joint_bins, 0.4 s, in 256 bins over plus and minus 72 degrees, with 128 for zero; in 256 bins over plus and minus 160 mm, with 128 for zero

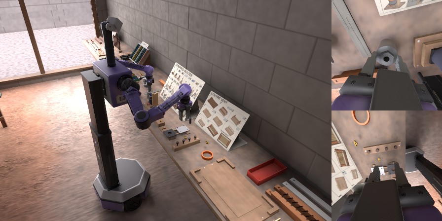R joints 135 116 58 121 27 138 -129, 330 -500 253, 0 0 -100, -100 9 0, 41. L joints 65 56 97 96 -77 -93 38, 507 285 90, 0 0 -100, -50 -86 0, 53. Torso joints 814. Base. Camera -500 -1548 1131, 46 71 -52, 84 -55 -1

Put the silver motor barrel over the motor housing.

128 128 128 128 128 128 128 111 128 128 128 128 128 128 128 143 128 128 128 128
